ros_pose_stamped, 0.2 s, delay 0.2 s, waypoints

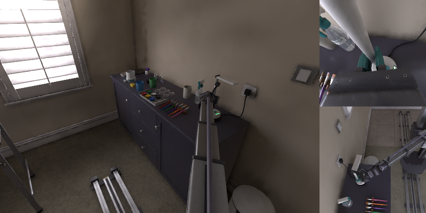R 608 -732 139, 31 -84 -44, -94 -34 0, 16. Camera 29 119 654, 71 -49 -52, -57 -82 0
pose: {position: {x: 0.6078, y: -0.7317, z: 0.1386}, orientation: {x: 0.696, y: -0.485, z: 0.434, w: 0.304}}
gripper: {position: 0.0156}

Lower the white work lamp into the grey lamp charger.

pose: {position: {x: 0.6078, y: -0.7317, z: 0.1306}, orientation: {x: 0.696, y: -0.482, z: 0.436, w: 0.305}}
gripper: {position: 0.0003}
